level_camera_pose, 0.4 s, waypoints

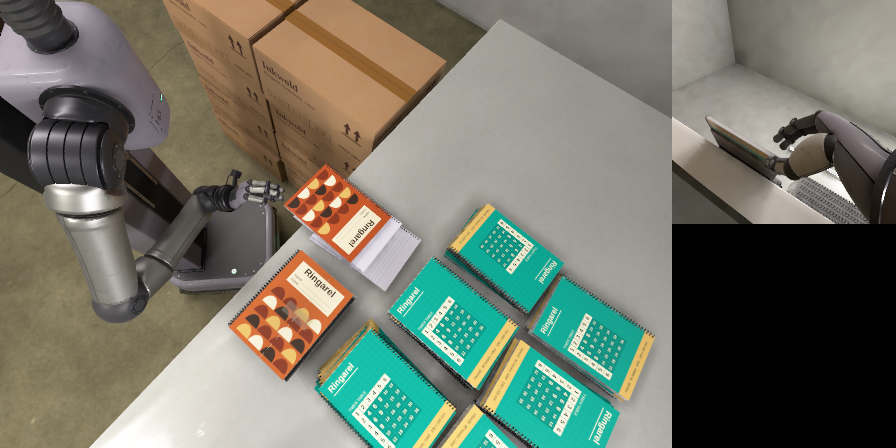R -113 706 320, 98 16 -14, 16 -99 -7, 19, tips 12 23 105, 20 55 105, 5 55 105, -8 34 55. Camera 1575, 2 94 34, 100 -3 0
R472677330598516486516401493019t500500500i500500500m500500500r500500500

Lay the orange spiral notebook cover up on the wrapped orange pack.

R480677326598516486516401498020
